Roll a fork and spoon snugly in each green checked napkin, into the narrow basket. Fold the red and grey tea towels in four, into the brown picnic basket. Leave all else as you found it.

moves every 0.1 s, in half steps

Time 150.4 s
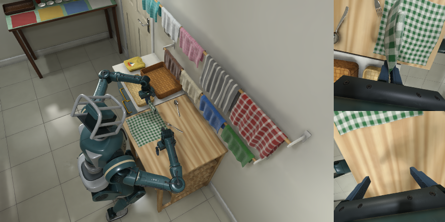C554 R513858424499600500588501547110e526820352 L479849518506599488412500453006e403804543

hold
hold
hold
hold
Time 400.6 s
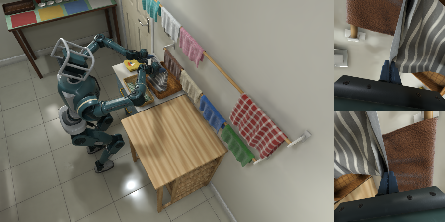C554 R509815575578544545538410522002e465782476 L485817612578544545462590478003e380792630

R488482493 L488482493499500502500
R483476493497500501500e492476493 L483478493
R480474491 L480476491499498502500
R477476492499500502500 L476476489498498504500
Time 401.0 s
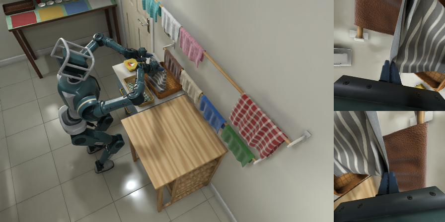C554 R506812573577545545539411523002e463778474 L482813611577545545461589478003e379790630

R477482487498500504500 L476480489
R476484489 L476484489499500502500
R475490488499500502500 L473492487
R471496486 L471496486499500502500
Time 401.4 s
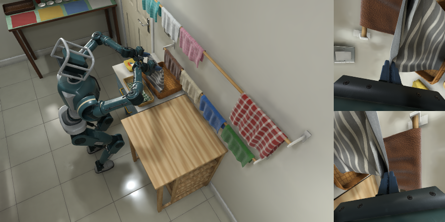C554 R500808571576547544541412524002e463776472 L476809608576547545459588477003e377788631

R467498482499500502500 L468498484
R464498482499500502500 L464498482499500502500
R464498482 L462500481499500502500
R464498482499500502500 L462500481e485488506
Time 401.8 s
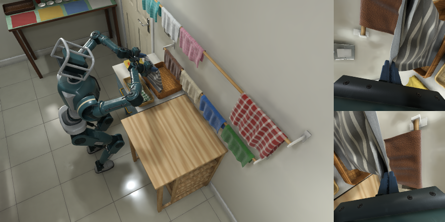C554 R493807567576548544542412524002e462774469 L469809604576548544458588476003e374787633

R464498482 L466500483499500502500
R469498485499502502500 L469500485
R479502488 L479500488498500504500
R486502492498500504500e495492497 L486498492
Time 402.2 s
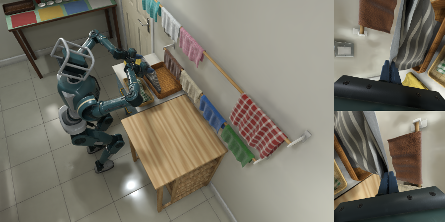C554 R486807564576549543543413524002e462773467 L463809601575549544457587476003e372785634

Re495492497
hold
hold
R500500500
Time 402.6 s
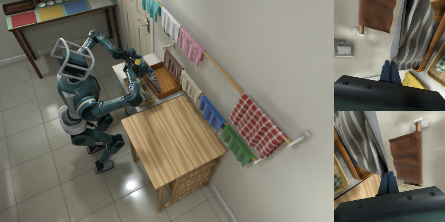C554 R486807563575550543544414525002e461772467 L462809601575550544457587475003e372785634

hold
hold
hold
R504502502 L502504501
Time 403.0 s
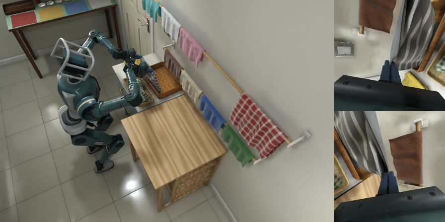C554 R485807563575550543544414525002e461772467 L462809601575550544457587475003e372785634

R505506503 L505506503
R509510505 L509510505
R512512507 L512512507
R514514508 L514514508
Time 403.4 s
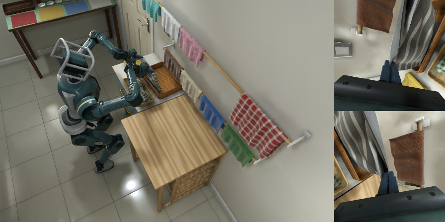C554 R487809564575550543544414525002e461773468 L463811602575550544456587475003e372787634

R516516509 L516514509
R516516509501500498500 L516516509
R515516506 L515516506501500498500
R515518506501500498500 L515516506
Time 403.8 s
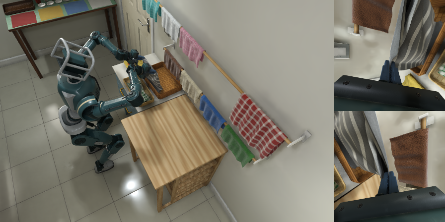C554 R491812566575550543543413525002e462775469 L467814603575550544457587475003e373789633

R517520507 L516518509
R518518510501500498500 L518520510499500497500
R518518510 L519518511
R518518508499500497500 L519518511501500498500
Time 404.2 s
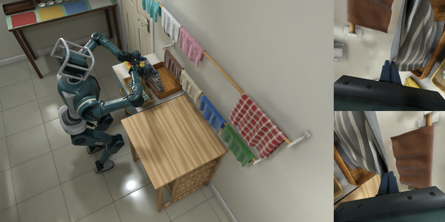C554 R494816568576549544543413524002e464778471 L471818605576549544458587475003e375791633

R520516509 L520518509
R522516510501498498500 L522516510501500498500
R521516512502500496500 L524514511
R524516511 L523516513501500498500e510504494
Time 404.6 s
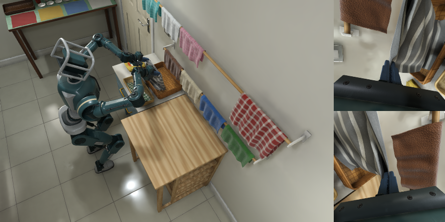C554 R499820570576547544541412524002e465781473 L475822607576548544459588476003e377794633

R523516513501500498500 L523516513502500496500
R524516511 L523514513
R523516513501500498500e501508510 L523516513
R523516513501500498500e500506512 L521514512501500498500
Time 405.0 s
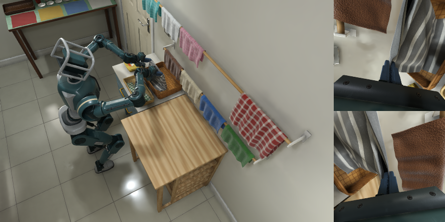C554 R503823572577547544540412523002e465784475 L480825610577546545460589477003e379795632

R521516512502500496500 L521516512
R522516510 L523516513501500498500
R523518513 L525518514502500496500
R525520514501500498500 L525520514502500496500
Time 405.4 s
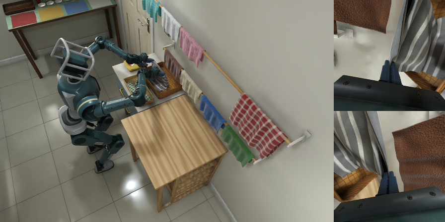C554 R509827575577545545539411522002e466786478 L485828613577545545461589478003e381798631

R525522514502498496500 L525522514
R525522514502498496500 L525520514502500496500
R525520512502500496500 L525520514
R522518510 L521518512502500496500
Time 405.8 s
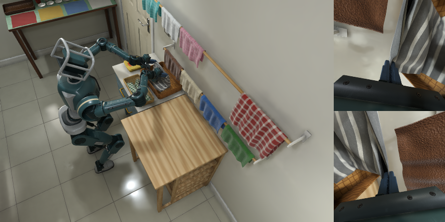C554 R513831578578543546537410522002e466790481 L490833615578543545463590478003e383801629

R518516510502500496500 L518514508
R512512507 L512512507501500498500
R509508505502500496500 L509508505501500498500
hold
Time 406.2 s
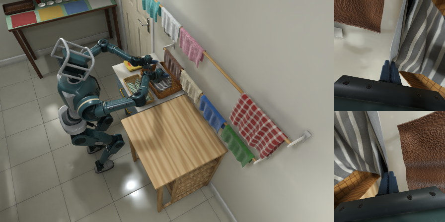C554 R517834580579541546535409520002e466793483 L493836617579541546464591479003e385803628

L502500501501500498500
hold
hold
hold
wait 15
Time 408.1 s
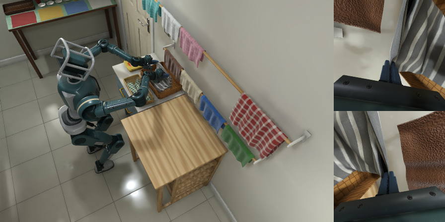C554 R517834580579540546535409520002e466793483 L494836617579541546465591480003e385804628

R505502503 L505498503501502498500
R509504505501502498500 L512498507
R514510508502504496500 L521498512502502496500
R519512511502504496500 L527496513502504496500
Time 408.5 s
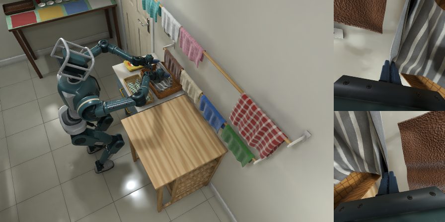C554 R520835581580539545534408519002e466795484 L497835619580539545466592481003e385804627

R521512512502504496500 L529496514502504496500e509496491
R519510511 L528496515
R516510509502502496500 L526498515502502496500
R516510509502504496500e496508520 L525500514502504496500
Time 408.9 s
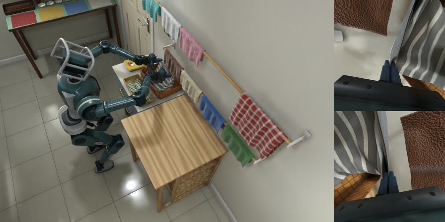C554 R524838583582537544533407517002e466798488 L503835622582537544468593483003e388804625

R515510510e495504522 L522502514502504496500
R513508509499502497500 L521500512502504496500
R511508506500504496500 L518500508
R507506504502504496500 L512500507501502498500
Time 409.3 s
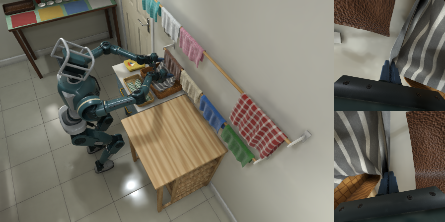C554 R526839585584535542531406516002e465799492 L507835624584535542469594484003e390805624

R504502502 L506500506501502498500
hold
L500500500
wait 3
R500500500
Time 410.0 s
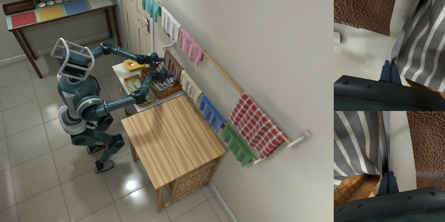C554 R527840585584534541531406515002e464800493 L508835625584534541469594485003e390805623

R500504500498498504500 L497506501497498505500
R497510501496496507500 L496514500495496509500
R496518500496496507500 L492522498493496512500
R494524499496496507500 L490530497493494512500
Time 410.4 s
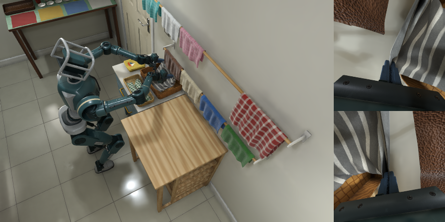C554 R526842585582539543534408518002e465800492 L506839624581542542463591481003e390805623

R494530499495496509500 L489536496493494512500
R491530500495494509500 L487538495493496512500
R491528500495494509500 L486536497493496512500
R491526500495494509500 L484536496492496514500
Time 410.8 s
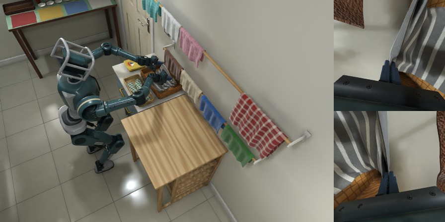C554 R524848585577545544540411523002e465802491 L503846623575551542456586475003e391807622

R491524500493496512500 L483532493491496516500
R489522499490496518500 L483528493489496519500
R488520498487496520500 L482524492487496520500
R487518495487496520500e498492504 L480524491487496520500e505490496
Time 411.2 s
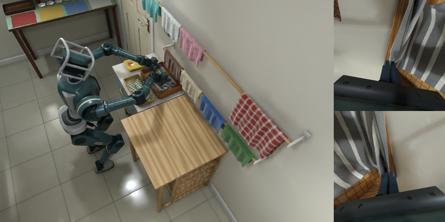C554 R522853584570558542549419530002e465801492 L499852622566564540446577467003e392807622

R484518496488496518500e497490505 L478524490487496520500
R484518496488498518500e495490509 L478524490487496520500
R484518496487498520500 L476524489487496520500
R485518494488496521500 L476522489488496521500
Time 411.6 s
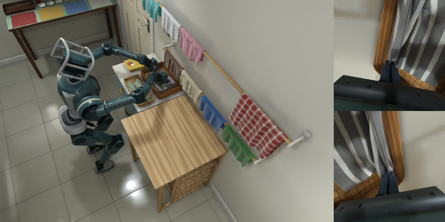C554 R519857584560571538559429539002e464800494 L495857620555576535436565458003e393806621

R483518493488496521500 L475522491488496521500
R483518493488496518500 L475522491487496520500
R482518495488496518500 L475522491487496520500
R483518493489498517500 L478520490488496518500
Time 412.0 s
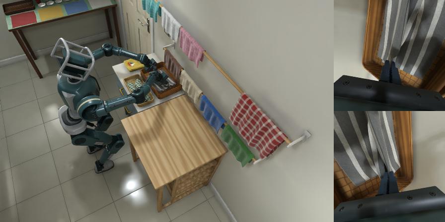C554 R515861582548581533567442546002e464801495 L489862618542586529429551451003e394807620

R482518492489498517500 L476520489488496518500
R482518492490496515500 L476520489488496518500
R481518494490496515500 L478520490486496517500
R482518492490496515500 L478520490486496517500
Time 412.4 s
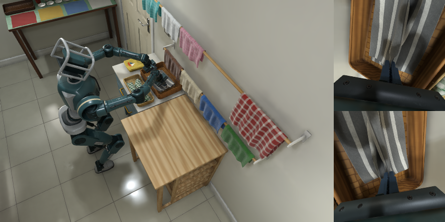C554 R511865581538588528571453552002e463803497 L485866615530593521425536445003e395808618

R482516492487496516500 L477518492488496518500
R484516491488498514500 L478518490489496517500
R483516493491498511500 L479518488491498513500
R484518491492500510500 L481518489491500511500
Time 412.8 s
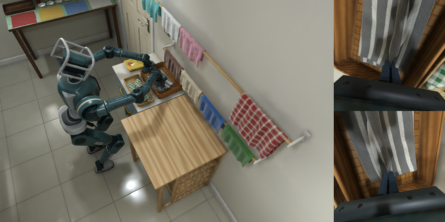C554 R507868579529593522574464557002e462805500 L480870613519597514423524441003e396810617

R486514492493500508500 L484514491492500510500
R489512494495500509500 L488512493492500510500
R495506497 L493506496
hold
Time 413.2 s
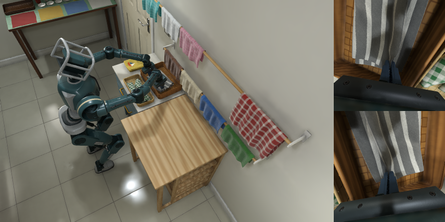C554 R506870578524595519576469557002e461807501 L478872612514599510421517441003e396811617

hold
hold
R500500500500500500510 L499502502500500500510
R498502499 L497502501499500502500
hold
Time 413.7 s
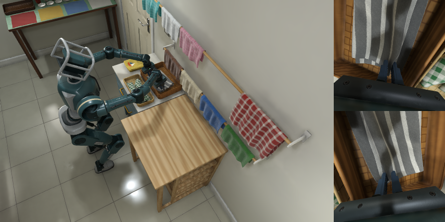C554 R505870578524595519576469557012e462807500 L478872612514599510421517440013e396811617

R498502499498500499505 L499502497499500502504
R497502496 L497502496499500502500
R495500497499500502504 L495502497499500502504
R496500495498500504500 L495500497499500502500
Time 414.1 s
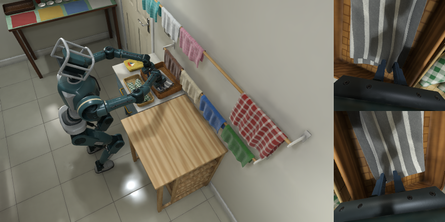C554 R505871578525595518576469558021e462806500 L477872612512599509421516440021e396812617

R496498495498500504504 L495500497499500502504
R495500497 L496500495
R495498497499500502500 L494500494499500502500
R494498494496500503500 L492500493
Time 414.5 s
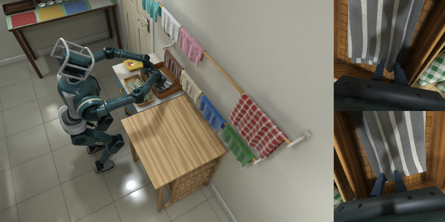C554 R504870577522596517576472558025e462806500 L476872611511599509421514440025e396812617

R492496493495500504500 L491498495496500503500e501492503
R489494494497500505500 L491496495
R489494494498500504503 L492496493499500502503
R490492492498500504500 L492498493498500504500
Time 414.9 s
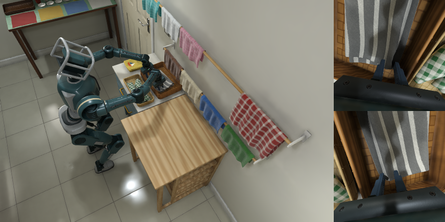C554 R502869576520597515577475559025e462805499 L474872610510599507421513440025e395810618

R490488492498500504500 L496494495
R492486493498500504500 L496488498
R491482495 L496482498
R493476496499500502500 L498476499
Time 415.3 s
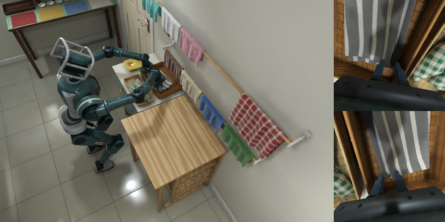C554 R500866574518597514578478559028e463803498 L473869609509599507421511440028e395809618

R496472495 L498470499
R496468495e501478494 L498464499
R494466494499502502504e500476496 L498460499500500500503
R493458492500504500500e501470489 L498456499501502498500
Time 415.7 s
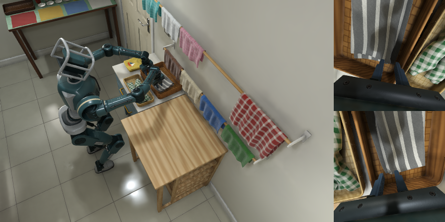C554 R499860573517598513578479559032e463799496 L473862609509599507421511440031e394806619

R493450492501504498504 L500448500505504496504
R492442489501506498500 L498440499507506492500e490466510
R492440489501506498504 L498436499505506491505e490462510
R494452490501506498500 L498450499504506493500
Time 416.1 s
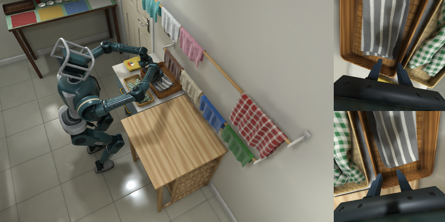C554 R497848571519597513580477555040e463792493 L473850609514599510419517443040e392800621

R497468494501506498500 L500466500506506494500
R500482496501504498500 L502482501505504496500
L500494500501502498500
hold
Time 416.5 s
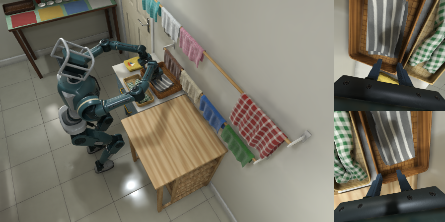C554 R497843570520597513581476553040e463789491 L473845609517598512418521447040e391797622

hold
B499500500
B490500500
B476500500
B465500500
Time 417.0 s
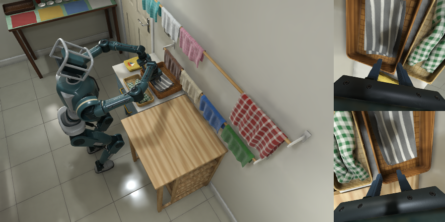C554 R493844568520597513581476553040e460790489 L469846607517598511418520447040e387798620

B464500500
B475500500
hold
B501499500
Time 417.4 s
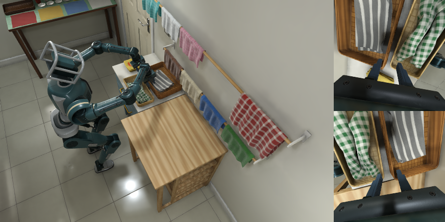C554 R483843562520597514581475553040e450789484 L459845601518598512418521447040e377797615

B503497500
B501495500
B500493500
B500492500
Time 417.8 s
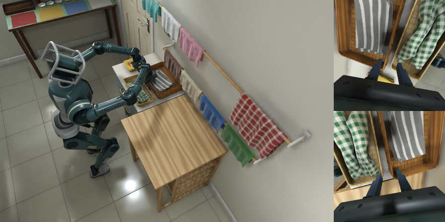C554 R485843561520597513581476553040e451789482 L461845600517598511418521447040e379797613

B500490500
B500488500
B500487500
B499485500
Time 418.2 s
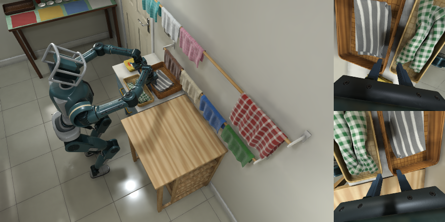C554 R487844557520597513581476553040e454789478 L463845596517598511418521447040e381797609

B499484500
B500482500
B500480500
B500479500
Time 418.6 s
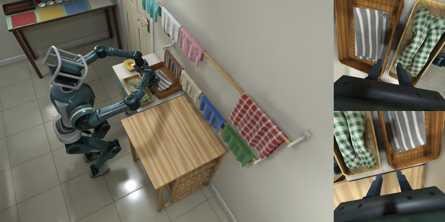C554 R491844550520597513581476553040e457789472 L467845589517598511418521447040e385797602

B500478500
B500476500
B500475500
B500473500
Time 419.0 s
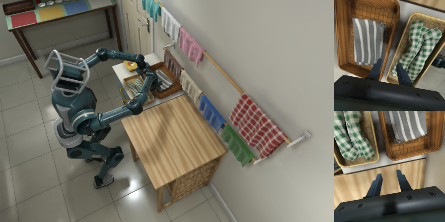C554 R495844541520597513581476553040e462789463 L471845580517598511418521447040e390798594

B500472500
B500470500
B500469500
B500468500
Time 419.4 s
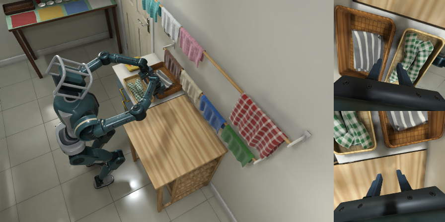C554 R501844531520597513581476553040e468789452 L478845569517598511418521447040e396797583

B500467500
B500466500
B500466500
B500464500
